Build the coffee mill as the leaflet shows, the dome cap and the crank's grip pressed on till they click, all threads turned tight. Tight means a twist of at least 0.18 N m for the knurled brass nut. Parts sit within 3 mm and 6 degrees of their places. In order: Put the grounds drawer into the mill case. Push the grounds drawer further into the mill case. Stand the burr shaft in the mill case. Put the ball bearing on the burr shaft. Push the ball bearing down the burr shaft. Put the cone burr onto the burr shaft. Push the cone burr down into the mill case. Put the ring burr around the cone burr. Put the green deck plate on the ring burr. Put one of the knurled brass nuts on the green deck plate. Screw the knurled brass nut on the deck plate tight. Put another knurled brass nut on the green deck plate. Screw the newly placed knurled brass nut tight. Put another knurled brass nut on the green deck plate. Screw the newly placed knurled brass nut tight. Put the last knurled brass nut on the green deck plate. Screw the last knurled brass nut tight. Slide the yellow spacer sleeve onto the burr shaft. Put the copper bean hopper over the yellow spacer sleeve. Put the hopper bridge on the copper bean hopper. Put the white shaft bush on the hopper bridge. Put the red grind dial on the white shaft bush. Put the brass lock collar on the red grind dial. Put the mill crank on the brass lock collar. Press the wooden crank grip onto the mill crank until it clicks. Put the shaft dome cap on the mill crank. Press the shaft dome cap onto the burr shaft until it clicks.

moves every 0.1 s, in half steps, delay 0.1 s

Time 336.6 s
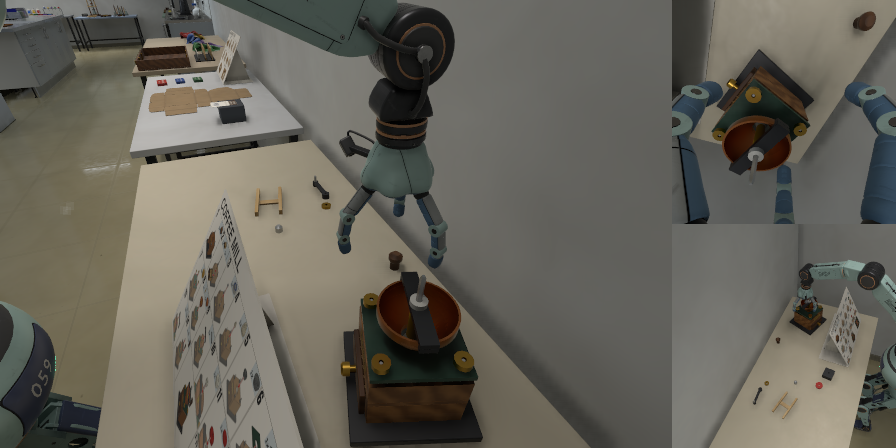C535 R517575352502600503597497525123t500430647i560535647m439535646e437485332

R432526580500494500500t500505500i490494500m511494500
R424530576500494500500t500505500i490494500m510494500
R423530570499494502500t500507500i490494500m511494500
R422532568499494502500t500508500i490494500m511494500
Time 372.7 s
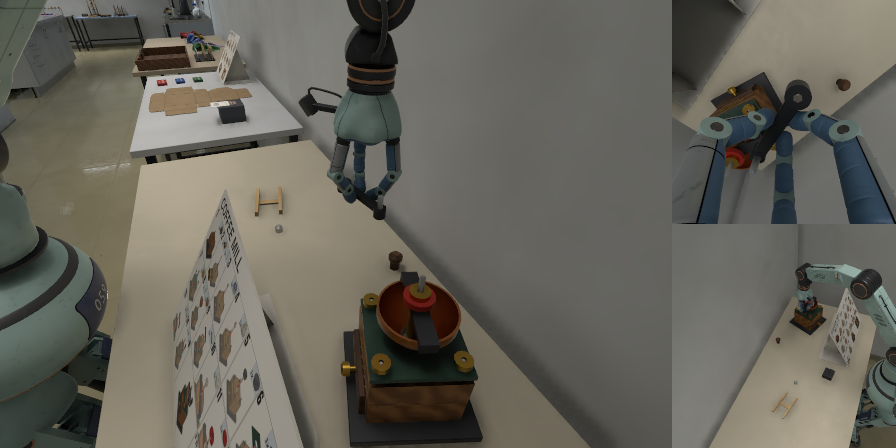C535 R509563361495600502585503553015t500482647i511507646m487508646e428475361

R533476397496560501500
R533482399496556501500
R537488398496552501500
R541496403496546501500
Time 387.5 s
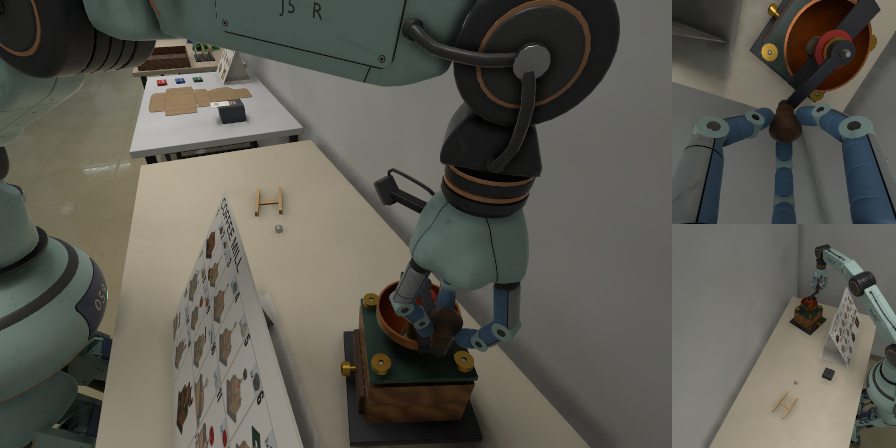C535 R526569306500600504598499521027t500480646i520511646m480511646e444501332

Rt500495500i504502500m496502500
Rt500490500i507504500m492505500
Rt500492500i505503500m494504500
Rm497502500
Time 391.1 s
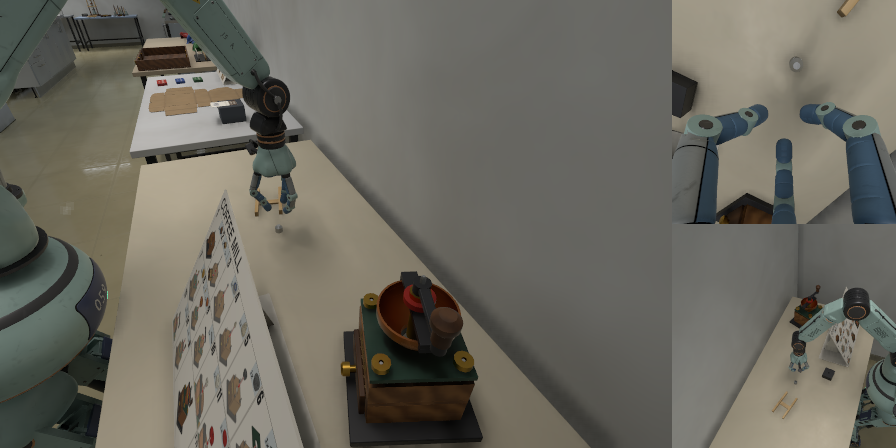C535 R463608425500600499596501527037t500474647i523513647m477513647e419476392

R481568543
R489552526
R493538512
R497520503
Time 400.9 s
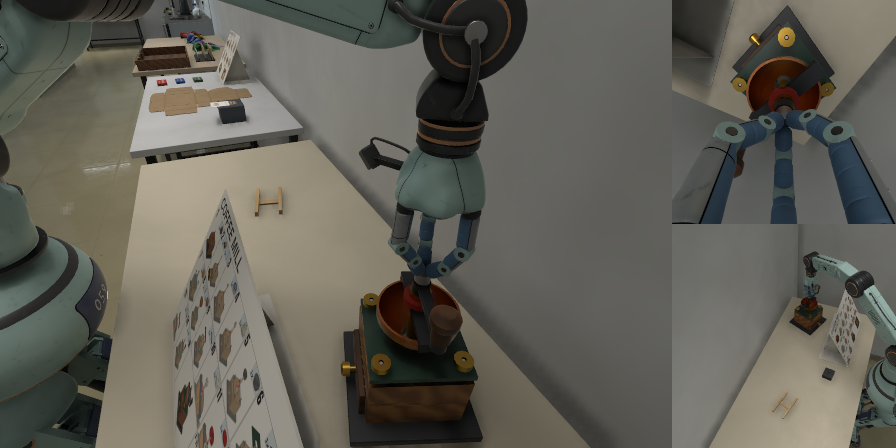C535 R526569328500600499594500534004t500491648i510505648m491505648e442492345

R500520500
R500524500
R500526500
R500530500
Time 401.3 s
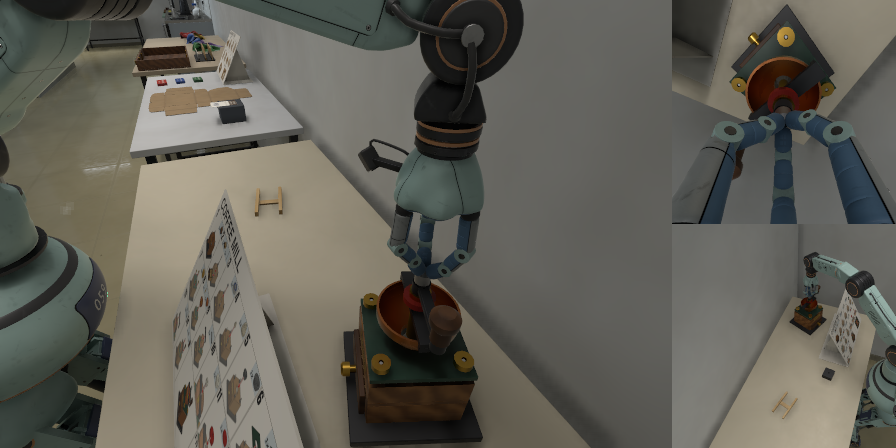C535 R526570328501600499594500534004t500492646i509505647m490505647e442492345

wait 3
R500532500
R500534500
hold
hold
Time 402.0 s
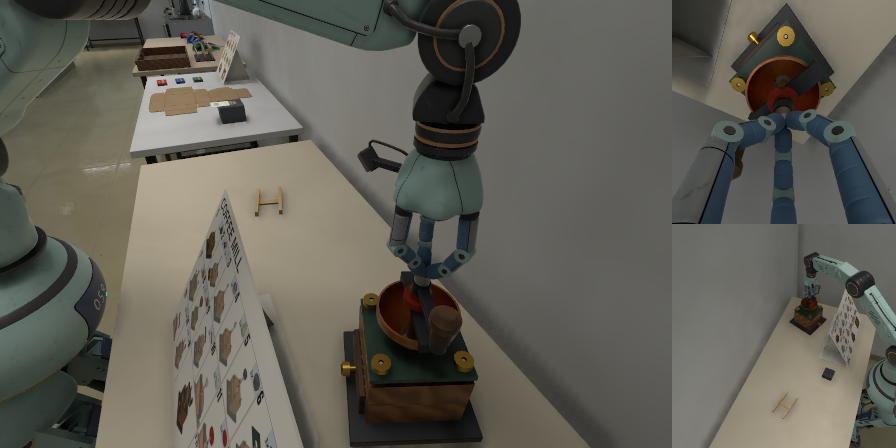C535 R526570328501600499594499534004t500492646i509505647m490505646e442492345

hold
R500520500
R500506500
R500490500
R500474500t500504498
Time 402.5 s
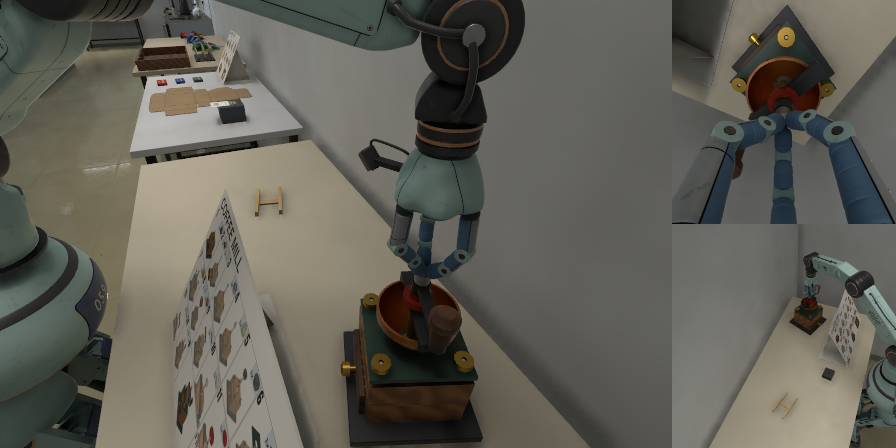C535 R526569328500600499594500534002t500493645i509504647m491504646e442492345

R500468500t500499500i499499498m502499499
R500472500t500490501i507504500m493504500
R500486500t500485501i512507501m488507501
Rt500487501i511507501m488507501
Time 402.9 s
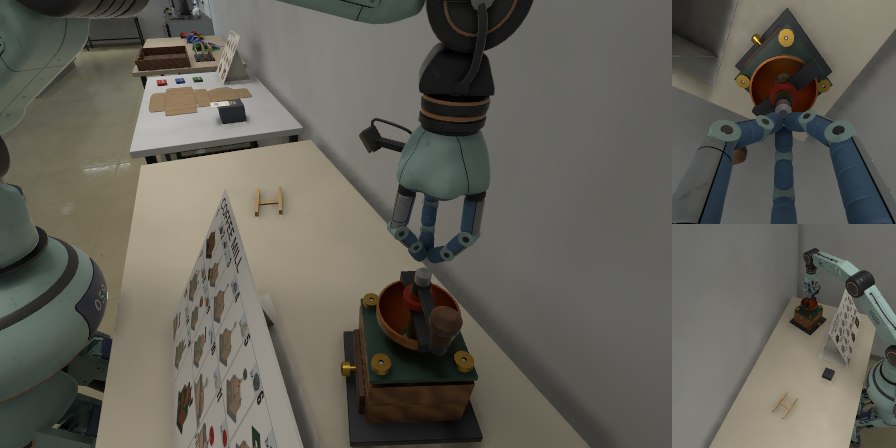C535 R526563328500600499594501534007t500488646i510505645m490505645e442491345

hold
hold
R498482499t500499500
R495460497t500494500i506503500m495503500
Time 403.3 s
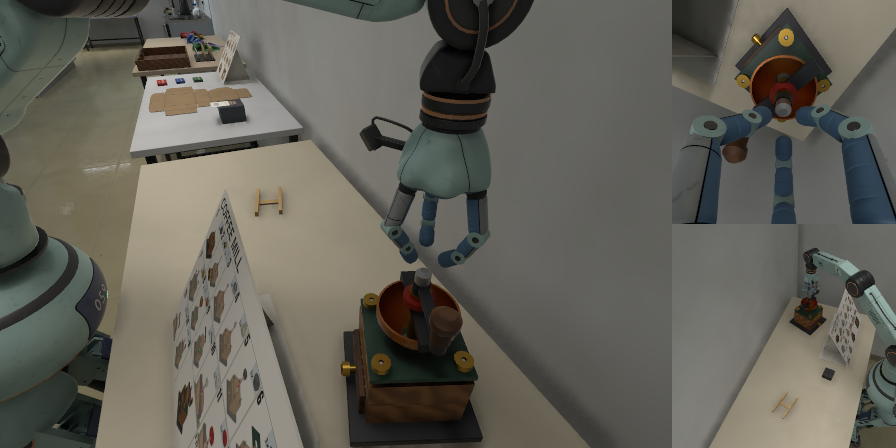C535 R526563328499600499594501534029t500478647i519511646m480511646e442491345

R481436491t500482500i516509500m485509500
R466424485t500472500i525514500m476514500
R448426478t500477500i521512500m479512500
R436438473
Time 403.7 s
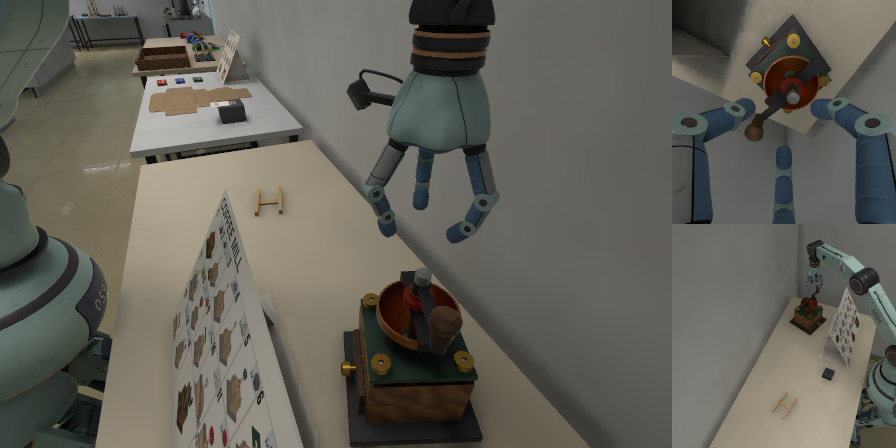C535 R521549326500600499594500534070t500455647i537521647m463521647e437486345

R433464471502500501500
R438490472m498501500
R457512481
R477520492
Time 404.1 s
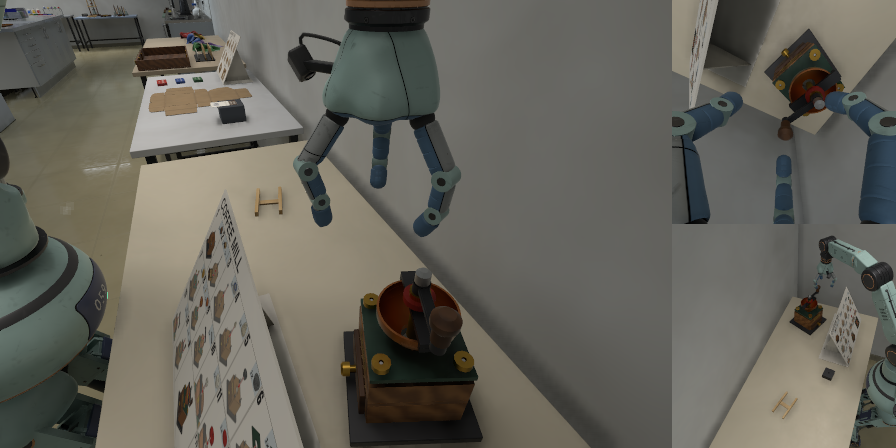C535 R507543320500600501594500534088t500448647i545526647m455526647e425473345

R493514498
R499506498
hold
hold
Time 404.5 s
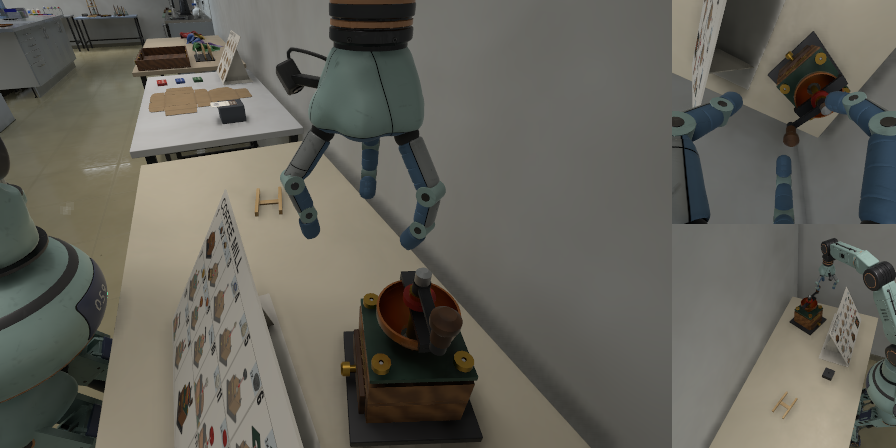C535 R505545319499600501594500534088t500448647i545526647m455526647e423471345

hold
hold
hold
hold
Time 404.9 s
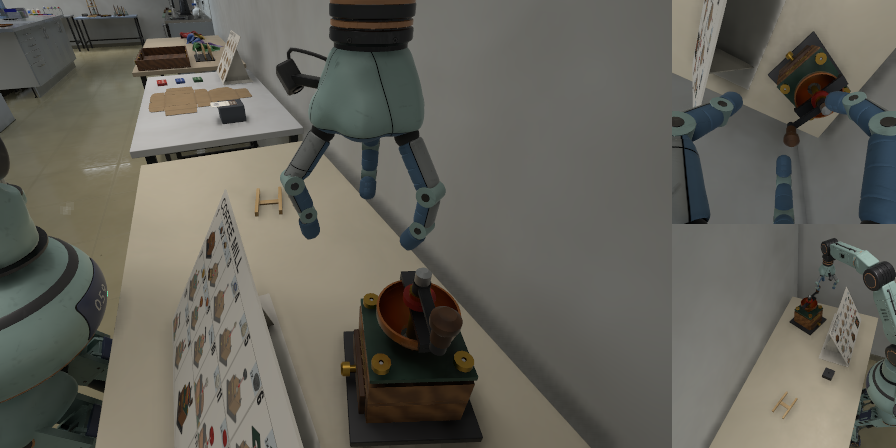C535 R505545319499600501594500534088t500448647i545526647m455526647e423471345

hold
hold
hold
hold
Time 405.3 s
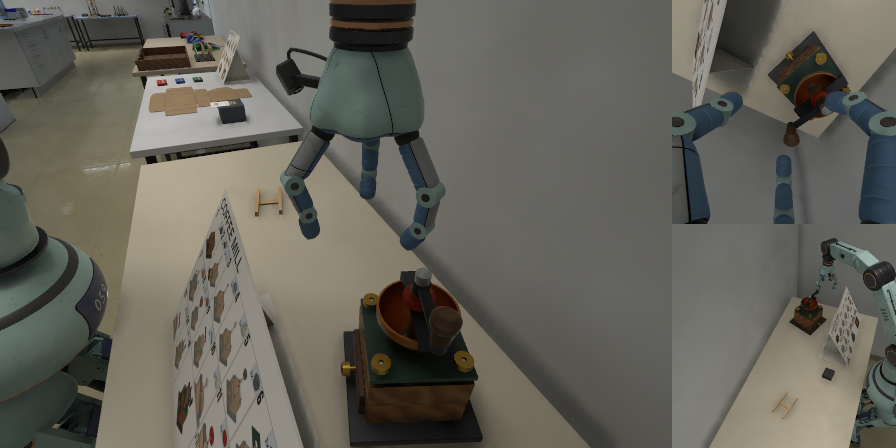C535 R505545319499600501594500534088t500448647i545526647m455526647e423471345

done
